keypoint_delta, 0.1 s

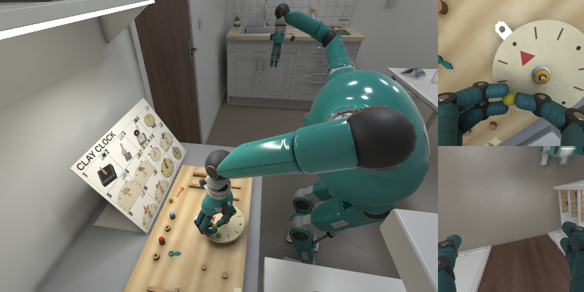R 312 382 1287, 0 100 0, -37 0 -93, 126, tips 0 -75 146, 12 74 147, -12 74 147. L -25 580 369, -8 100 -6, 85 10 53, 5, tips 0 12 129, 12 -10 131, -12 -10 131. Base. Camera 645, -2 61 80, 100 3 0

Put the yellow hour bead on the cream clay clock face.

R500500500 L546500515497500499507501504t500497499i500502499m500502499 B500500500
